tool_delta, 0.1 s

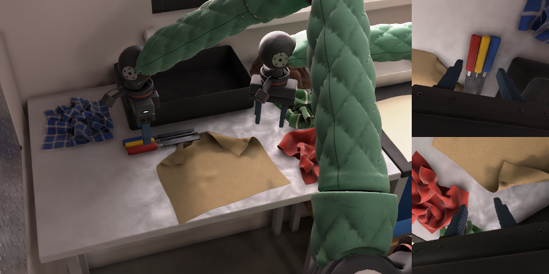R 165 850 1040, 0 100 0, -97 0 22, 50. L -162 889 1043, 0 100 0, -30 0 95, 64. Camera 943, 0 66 75, 100 0 0

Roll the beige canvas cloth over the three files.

R502499501 L499496500500500501500
